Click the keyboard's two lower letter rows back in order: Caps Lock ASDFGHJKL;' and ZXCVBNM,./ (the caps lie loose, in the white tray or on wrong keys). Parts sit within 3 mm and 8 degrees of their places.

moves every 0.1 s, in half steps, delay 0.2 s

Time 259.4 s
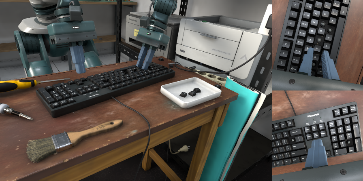C529 R466557371519595477423500437000e389481357 L508568410471592474434500575020e536519498

L498494501
L500490500
L500488500
L500490500
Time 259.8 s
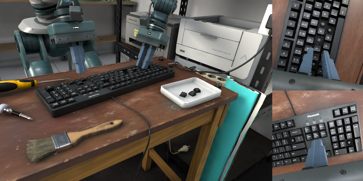C529 R466557371519595477423500437000e389481357 L508566410471592474434500575020e536519498

hold
hold
hold
L502502499500500500480
L503504497
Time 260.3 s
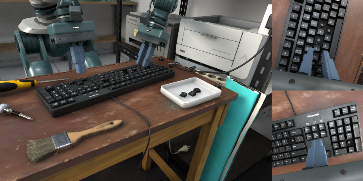C529 R466557371519595477423500437000e389481357 L508565410471592474434500575020e536518498

L502506499
L500508500
L500510500
L500512500
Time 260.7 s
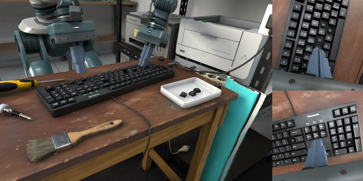C529 R466557371519595477423500437000e389481357 L508566410471592474434500575000e536518498

L500526500
L500538500
L498540501503500500500
hold
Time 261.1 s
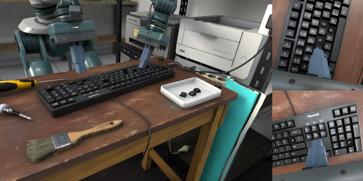C529 R466557371519595477423500437000e389481357 L508568410471592473434501575000e536519498

hold
hold
L498524501
L498510501
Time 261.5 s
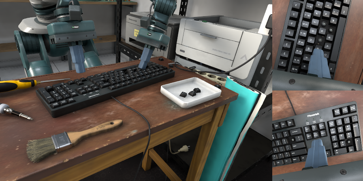C529 R466557371519595477423500437000e389482357 L508568410471592474434501575000e536519498

L498498501
L500486500
L508470491500496500500
L520464480498488501519
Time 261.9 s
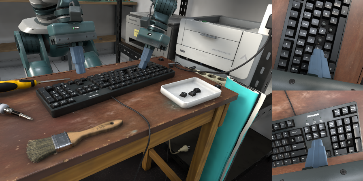C529 R466558370519595477423500437000e389482357 L508567410471592475434499575000e536519497

L535472465497466503500
L551482454494444502500
L557490449494434502500
L558494448493432504500
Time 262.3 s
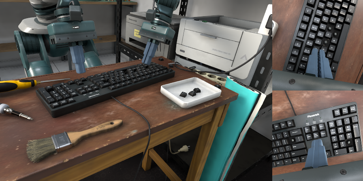C529 R466557371519595477423500437000e389481357 L514561404475592469422499563012e537517495

L557496446491432502500
L555500451493434501500
L556500452492432499500e484512469
L559500452492432499500
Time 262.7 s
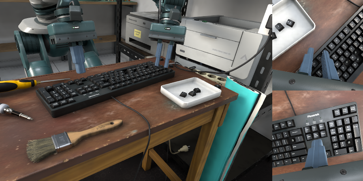C529 R466557371519595477423500437000e389481357 L526560393492590456401500517019e535518491

L558502454493432498500
L556504452495432497500
L552512456495438497500
L547516460495448497500
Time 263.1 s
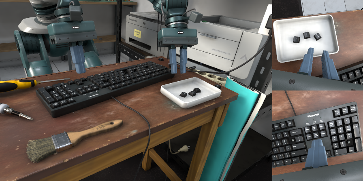C529 R466557371519595477423500437000e389481357 L539560383516587454405500467019e531519481

L532522473495468497500
L517526486499488498500
L507520496
hold
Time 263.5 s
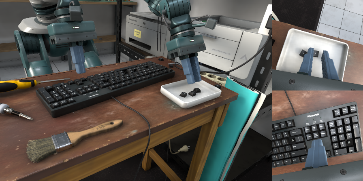C529 R466557371519595477423500437000e389481357 L547565375532586459421500439019e526519473

hold
hold
hold
L500510497500496500500
L502520496500494500500
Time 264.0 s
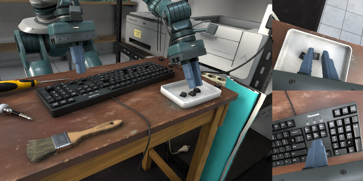C529 R466557371519595477423500437000e389481357 L548566375532586459421500439019e525520472

L500522497500496500500
L500518497
L499512498
L500508500
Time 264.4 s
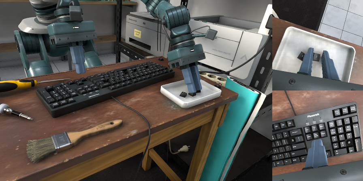C529 R466557371519595477423500437000e389481357 L548570374533586460422500437019e524521471

hold
hold
L500500500500500500496
hold
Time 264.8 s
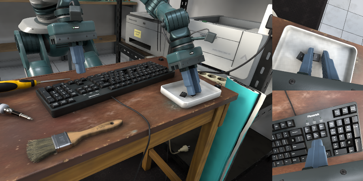C529 R466557371519595477423500437000e389481357 L548571374533586460422500437019e524521471

L500500500500500500496
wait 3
L500494500
L500488500
L496474501
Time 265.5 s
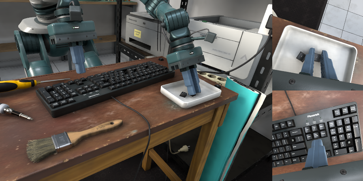C529 R466557371519595477423500437000e389481357 L548571374533586460422500437015e524521471

L487462506
L462458517
L434466530500498500500
L413478540
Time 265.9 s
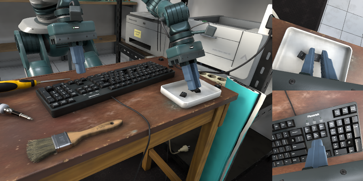C529 R466557371519595477423500437000e389481357 L544563376533585460422500437015e526520473

L402486542
L399494544
L399498544
L400502543e495510504
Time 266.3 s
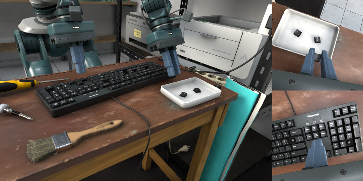C529 R466557371519595477423500437000e389481357 L524559385533585460423500436015e526524478

L404504542500498500500e502494496
L420506536e507482489
L435508529e505478485
L454512520e501490489
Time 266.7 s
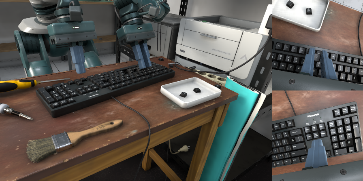C529 R466557371519595477423500437000e389481357 L506559393534585460423500436015e526524478

L469514513
L484512506
hold
hold
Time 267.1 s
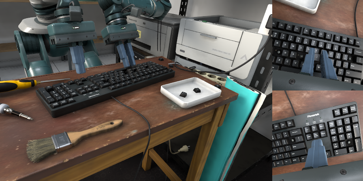C529 R466558371519595477423500437000e389481357 L497562397534585460423500436015e526523477

hold
L500510500
L500522500
L500524500
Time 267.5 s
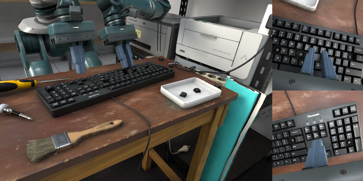C529 R466557371519595477423500437000e389481357 L497563397534585460423500436015e526524477

L500518500
L500512500
L500508500500498500510
L500506500500498500504
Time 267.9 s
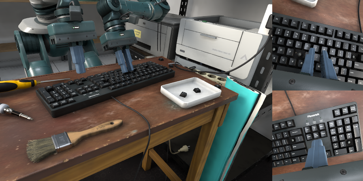C529 R466557371519595477423500437000e389481357 L497567397534585460423500436015e525525477

L500502500
L500498500
L502494499
L502488499
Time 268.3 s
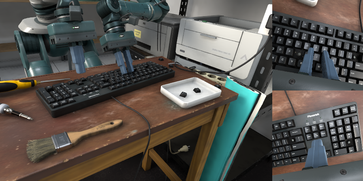C529 R466557371519595477423500437000e389481357 L497567397534585461424500435019e525525477

L500486500
L500490500
hold
hold
